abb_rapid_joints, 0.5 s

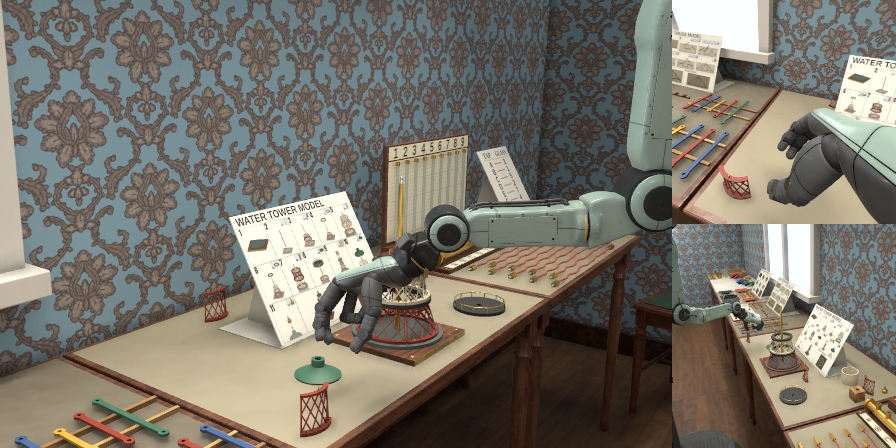R joints -34 -6 93 -4 -41 47, 483 313 885, 2 48 -87, 100 -2 1, 47, tips 20 24 149, 31 92 150, 8 89 150, -13 48 80. Torso joints 827. Base. Camera -189 1255 1348, 57 -79 -22, -81 -59 1
MoveAbsJ [-34.3,-6.0,92.7,-3.5,-40.7,47.2], vmax, fine, tool0;
g_MoveTo 47.4;
Set_thumb [19.7,24.0,148.9];
Set_index [30.8,92.3,150.1];
Set_middle [8.3,88.7,149.8];
Set_ring [-13.0,48.0,79.6];
Set_torso [826.9];
Set_base [0.0,0.0,0.0];

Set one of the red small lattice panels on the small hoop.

MoveAbsJ [-41.6,-0.8,81.7,-1.3,-33.6,47.3], vmax, fine, tool0;
g_MoveTo 25.2;
Set_thumb [19.8,34.5,148.5];
Set_index [30.9,78.8,149.6];
Set_middle [8.3,78.3,149.8];
Set_ring [-13.1,47.9,80.3];
Set_base [-0.1,0.0,0.0];
